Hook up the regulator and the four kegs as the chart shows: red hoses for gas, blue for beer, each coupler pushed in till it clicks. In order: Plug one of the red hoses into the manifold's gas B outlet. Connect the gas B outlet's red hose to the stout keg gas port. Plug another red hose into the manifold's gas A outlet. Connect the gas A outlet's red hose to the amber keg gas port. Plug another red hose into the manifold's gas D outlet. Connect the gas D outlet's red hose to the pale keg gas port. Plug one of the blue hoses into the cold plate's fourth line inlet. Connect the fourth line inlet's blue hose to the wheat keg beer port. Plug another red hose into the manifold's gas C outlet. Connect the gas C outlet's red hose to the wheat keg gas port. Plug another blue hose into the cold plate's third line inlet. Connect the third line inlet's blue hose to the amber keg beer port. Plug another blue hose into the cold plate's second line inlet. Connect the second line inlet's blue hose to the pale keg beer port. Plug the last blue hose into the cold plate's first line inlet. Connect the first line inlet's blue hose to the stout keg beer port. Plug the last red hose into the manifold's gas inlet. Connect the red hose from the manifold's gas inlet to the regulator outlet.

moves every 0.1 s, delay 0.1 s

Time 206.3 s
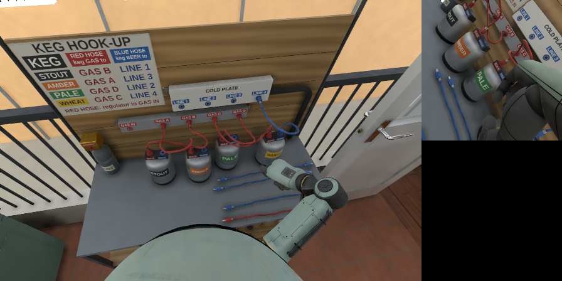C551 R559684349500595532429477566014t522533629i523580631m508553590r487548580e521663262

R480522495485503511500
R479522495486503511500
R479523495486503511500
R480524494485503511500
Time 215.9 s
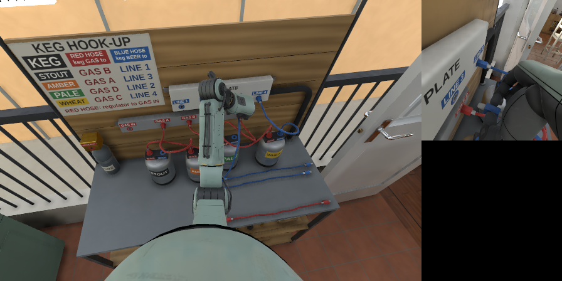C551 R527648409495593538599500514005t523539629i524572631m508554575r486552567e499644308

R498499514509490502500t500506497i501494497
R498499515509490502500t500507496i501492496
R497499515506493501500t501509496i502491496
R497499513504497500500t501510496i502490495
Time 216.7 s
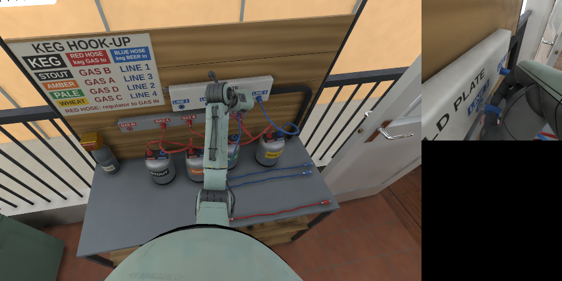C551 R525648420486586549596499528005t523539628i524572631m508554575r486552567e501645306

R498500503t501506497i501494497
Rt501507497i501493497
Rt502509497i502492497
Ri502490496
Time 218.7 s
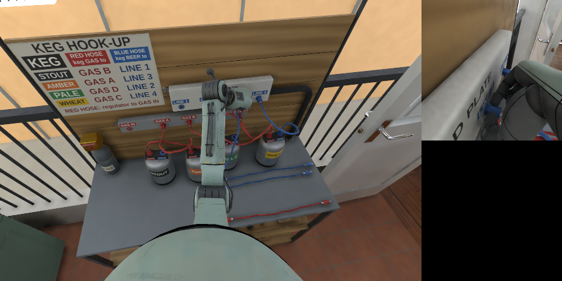C551 R524647423489586550597499523004t522540629i524571630m508554575r486551567e500643308

hold
Rt502511495i502490496
Rt499500500i500499500
Rt500499500i500501500
hold
R500501498t500499499i500500499
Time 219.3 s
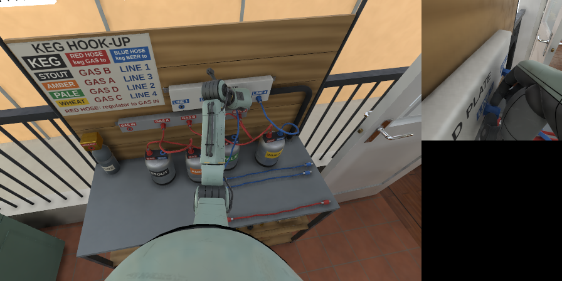C551 R524647422489586550597499523006t522538630i524573631m508554575r486551567e500643308

Ri500500499
Rt500495499i499504499m500500501r500500501
Rt500492501i499507500m500499506r500498506
Rt500495500i499507500m500499507r500499506
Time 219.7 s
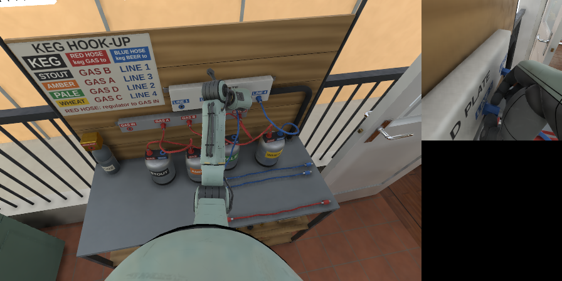C551 R524648422489586550597500523009t522536629i524574630m508554576r486551567e500644308

Rt501499500i500503500m500500507r501499506
Rm500500507r501499506
Rm500500506r500499506
Rt500501500m500499505r500499504
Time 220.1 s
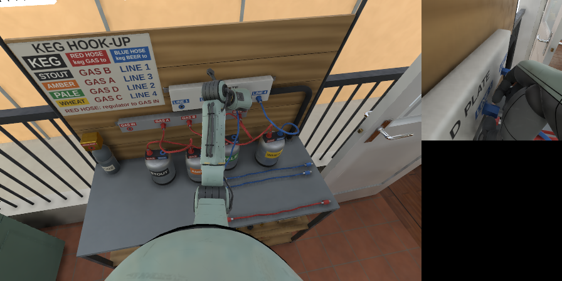C551 R524648422489586550597500523015t522532629i523580630m508553584r487549575e500644308

hold
R499494499r500500501
R500484496
R502475490
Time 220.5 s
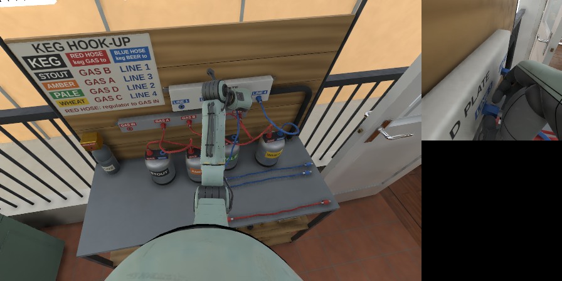C551 R524647422489586550597500523014t522533629i523580630m508552589r487549579e500643308

R504470481
R506472471500498500500
R508479462500496500500
R509491456499492500500
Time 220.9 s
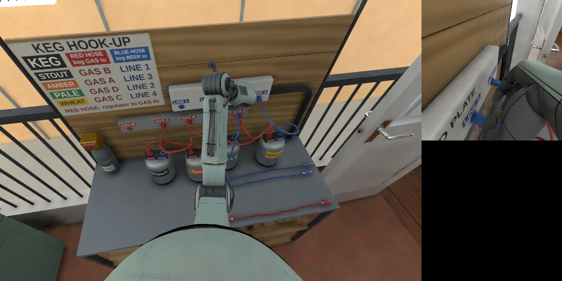C551 R526635414488585551597499524014t522533629i523580630m508552589r486549580e501644308

R510504452499486500500
R510513451499482500500
R510515451499482500500
R509516452500482500500
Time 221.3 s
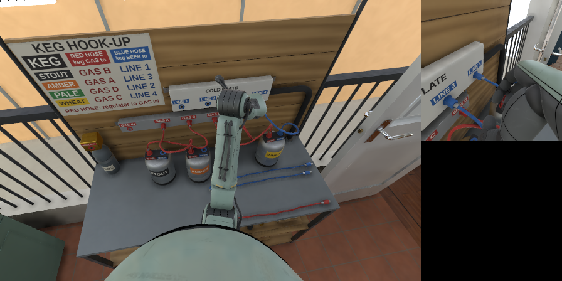C551 R530635393480586547591499542014t522533629i523580630m508552589r486549580e506653294

R508518454500481500500
R508518457499481500500
R508518460499481501500
R508520463499481501500
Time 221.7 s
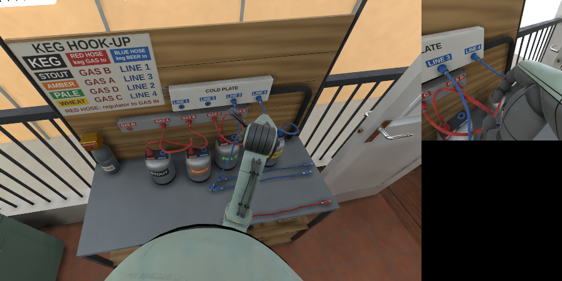C551 R533642373468586540576498565014t522533629i523580630m508552589r486549580e511661275

R507521466499481500500
R506520468499481500500
R505521470499482500500
R505522475500482500500
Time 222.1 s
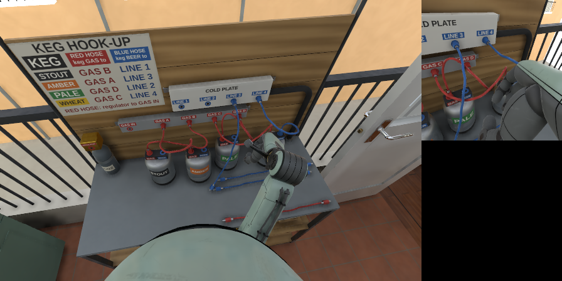C551 R536651357458586528554499584014t522533629i523580630m508552589r486549580e511664262

R505524479500481500500
R504525483499481500500
R503526486499482500500
R502526490499482500500
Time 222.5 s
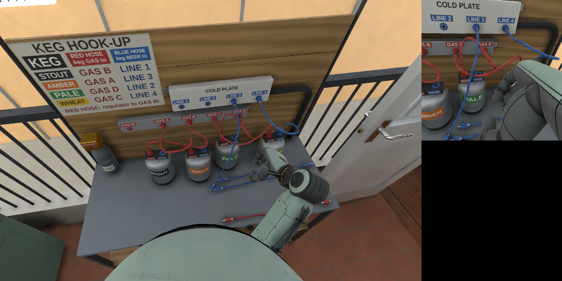C551 R537661346452586515528498596014t522533629i523580630m508552589r486549580e512665258

R501527493499482500500
R501530495499482500500
R501532497499482500500
R500536501500482500500
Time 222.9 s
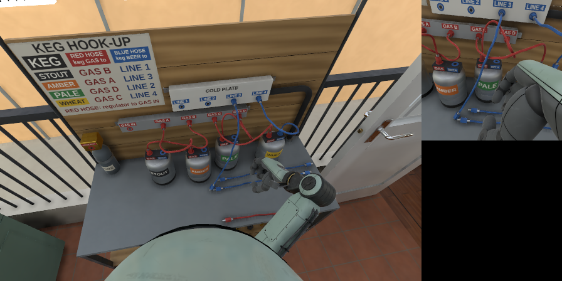C551 R538674342450586501500499600014t522533629i523580630m508552589r486549580e514664259

R499541506500482499500
R498544509500483499500
R498544512500484499500
R498538511500487499500
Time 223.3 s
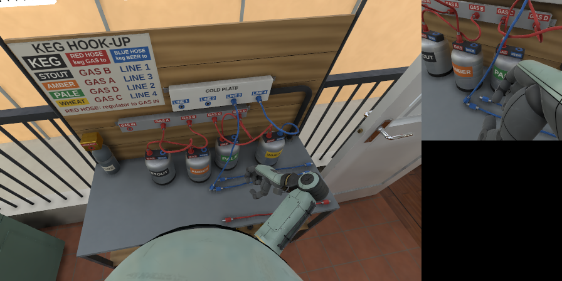C551 R538692343451586486472500596014t522533629i523580630m508552589r486549580e519663264

R499527508500491499500
R499515505500495499500
hold
R500500500
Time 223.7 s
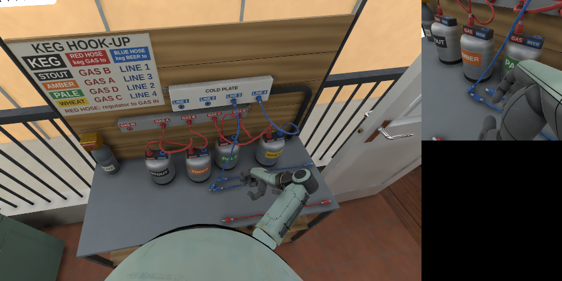C551 R537705347454586478457500590014t522533629i523580630m508552589r486549580e522660270

hold
hold
R492503503505498496500
R483506506509495492500
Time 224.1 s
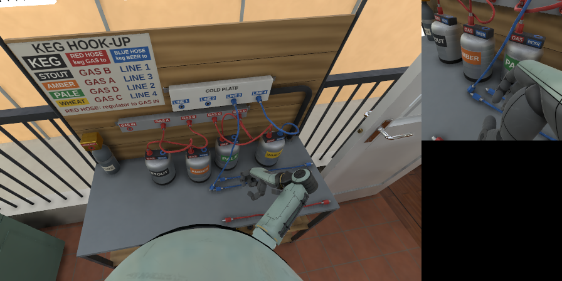C551 R537705347455587479457500590014t522533629i523580630m508552589r486549580e522660270

R478507507511493490500
R477507507513492489500
R477508508513492489500
R477509508513492489500
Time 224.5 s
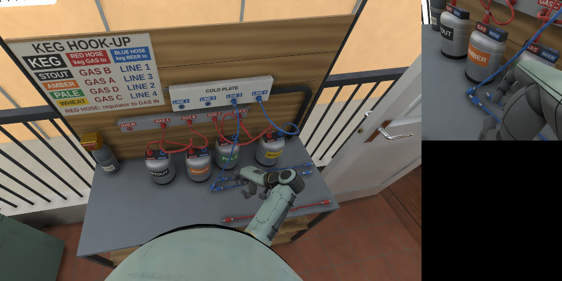C551 R529708350470595490448493585014t522533629i523580630m508552589r486549580e515663265

R477509507513492489500
R476509507513492490500
R476509508513492490500
R477509508513493489500
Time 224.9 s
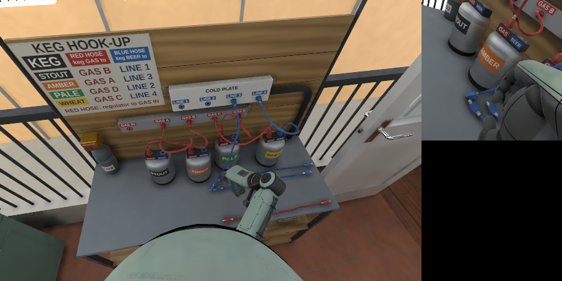C551 R519712354487599506436487575014t522533629i523580630m508552589r486549580e507665258

R477509507513493489500
R477509507513492489500
R477510507514492490500
R478511508513492490500
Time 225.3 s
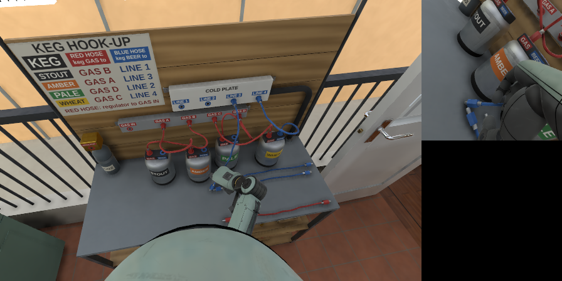C551 R510716359502597524425485564014t522533629i523580630m508552589r486549580e501666250

R483517510510494491500
R488523512508496494500
R493525511
R498523508502499500500
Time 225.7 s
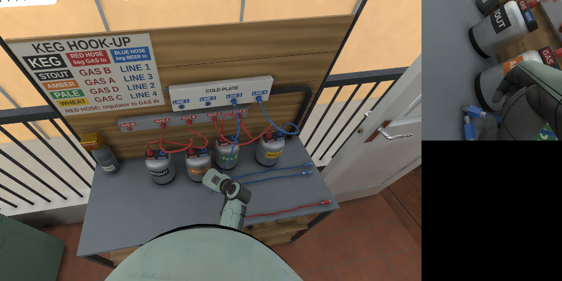C551 R502724364512591540417487554014t522533629i523580630m508552589r486549580e499667246

R500520504
R501516501
R501508500500500500500
R500502500
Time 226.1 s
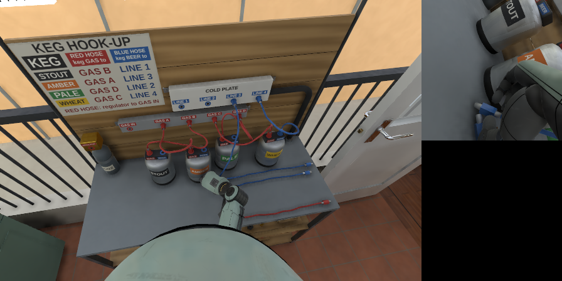C551 R502733366511590542417486553014t522533629i523580630m508552589r486549580e500666249

hold
hold
R500501500t500501500i500499500
R500502500t500504500i500496500
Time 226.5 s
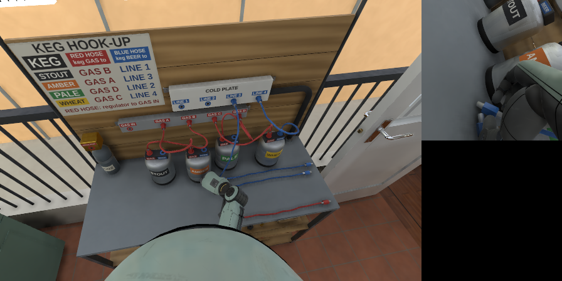C551 R502733366512590542417486553013t522534628i523580630m508552589r486549580e500666249

R500503500
Ri500496501
R500503501i500496501
Rt500501501i500495500
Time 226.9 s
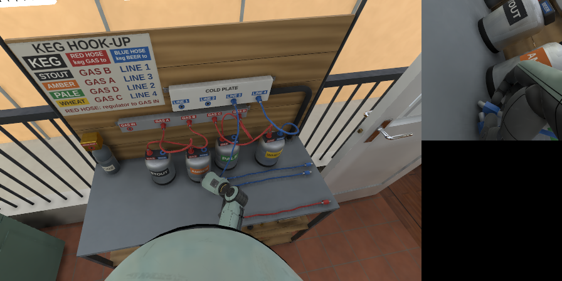C551 R502733366512590542417486554007t522538627i523576631m508552589r486549580e500666249

Rt500501502i500497500
Rt500497501i500499499
Rt501501500i501496498m500500499r500500499
R500500500m500500497r500500497
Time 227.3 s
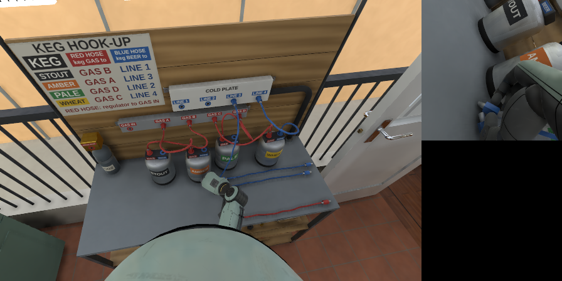C551 R502733366512590541417486554006t522538627i524574631m508552589r486549580e500666249

R500487499r500500496
R501473498502499500500t500502500i500496499m500500497
R504463494506497499500t500504499i500496499m500500497r500500497
R506460488511496498500t500505498i501495498m500500497
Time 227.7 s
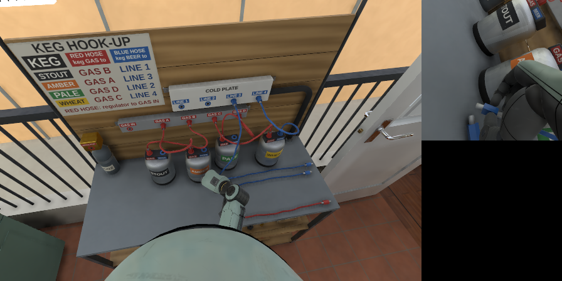C551 R502725365512589544416485552005t522538628i524572630m508552586r486549576e499667247

R507460484514494497500t501506498i501494498m500500497r500501498
R508461482515493496500t501507497r500501498
R509462483516492496500i501493497m500500498r500501498
R508464485516491496500t500508497i501492497
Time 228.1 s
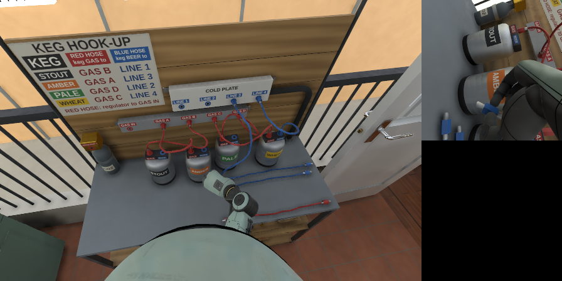C551 R505707359510577563411480540004t522539628i524571631m508552582r486550573e495666237

R507466489515490496500t501509496i502492496m500501498r500500498
R507467493514489495500
R506469496512488495500t501511495i502490495m500501498
R505471499511486495500
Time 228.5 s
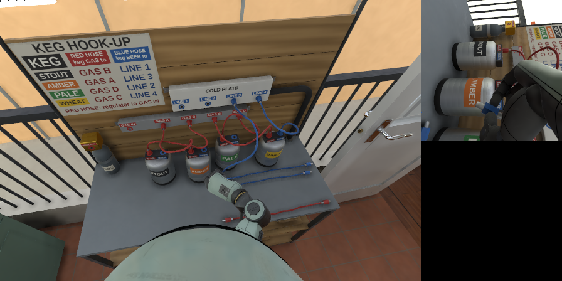C551 R508691355503560580404479520004t522539628i525571631m508553580r486550571e492666233

R504473502511486495500t501512495i502489495m500500498r500501498
R503474504510486496500
R500475508510485496500t501513494i502488493m500500498
R497477514509485495500
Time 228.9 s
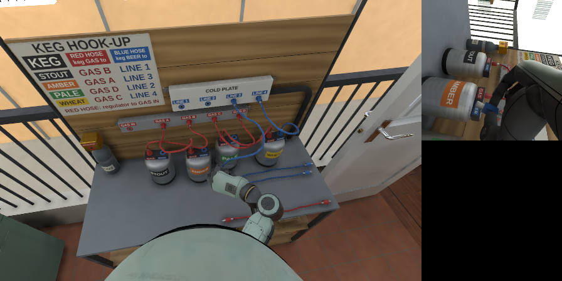C551 R509678356489547588401484496003t523540628i525571632m508553578r486551569e495667240

R491482524508485495500i501487493m500500498r500501499
R485487532506486496500
R481493536503489498500
R480498536502492499500
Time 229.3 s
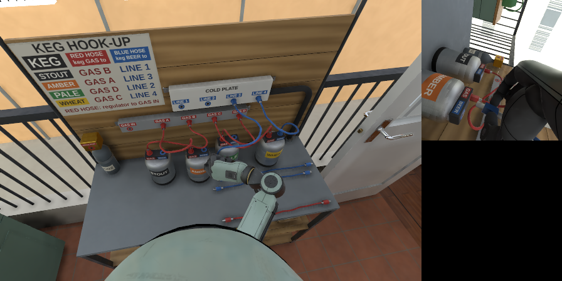C551 R503671368473538588404493474003t522540628i524571632m508554576r486552568e504666253

R480500534501494499500
R482500532501496499500
R484500529
R486500525
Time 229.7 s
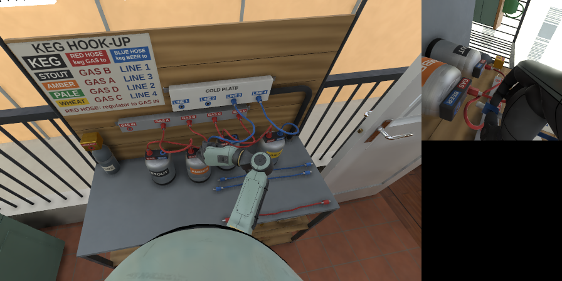C551 R494671383466537586406495466003t522540628i524571632m508554576r486552568e509663267

R488500521
R491500516
R495500508
R499500502
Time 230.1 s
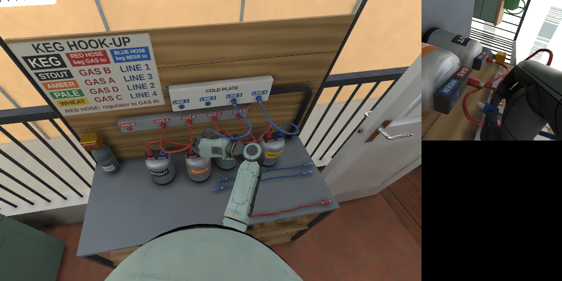C551 R489671391466537586406494466003t522540628i524571632m508554576r486552568e509661274

hold
hold
R502509498505500498500
R503517497511500497500
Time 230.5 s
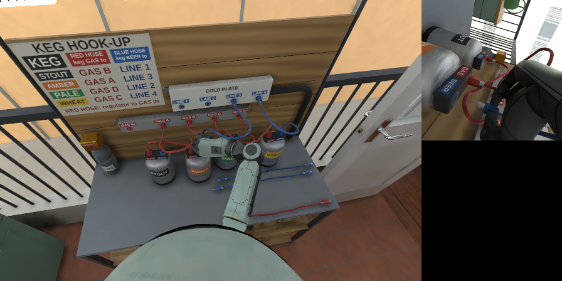C551 R489671391467536587406495466003t522540628i524571632m508554576r486552568e509661274

R502520496510500498500
R502518497507500498500
R501514499
R500508500
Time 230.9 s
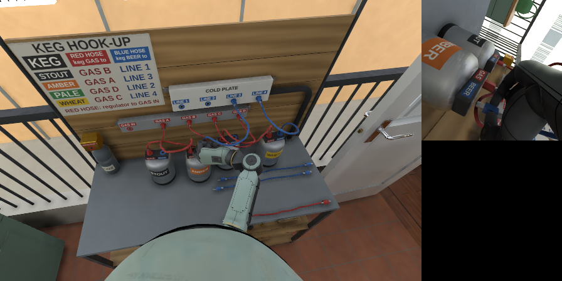C551 R490679390467526591406503466003t522540628i524571632m508554576r486552568e508663270

R500506500499500502500
R501505500499500503500
hold
hold
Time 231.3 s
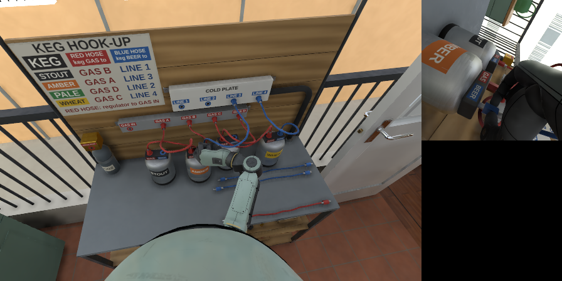C551 R490681390467525591406500466003t522540628i524571632m508554576r486552568e508663270

hold
R501504500500500499500
R501507500501500498500t503519490i504482489
R501508500t503521489i504480488r500500499
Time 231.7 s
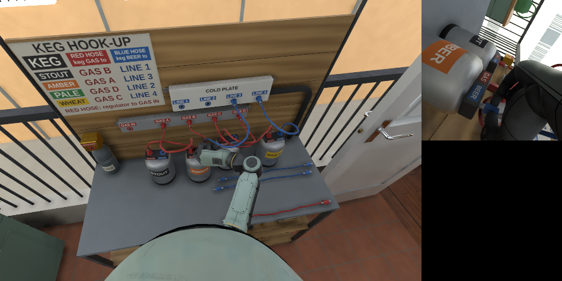C551 R491682390467525591406501466003t522540628i524571632m508554576r486552568e508663270

R501508500499500500500t503521488i504479487
R502509501499500501500
R502510501i504478486
R503510500
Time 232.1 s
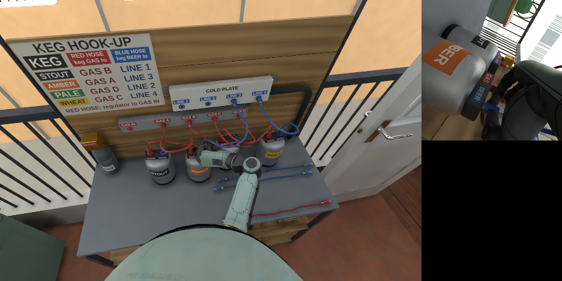C551 R491683391467524591406501465002t521541628i525572633m508554576r486552567e508663270

hold
R502503500
R501500500
R500498500
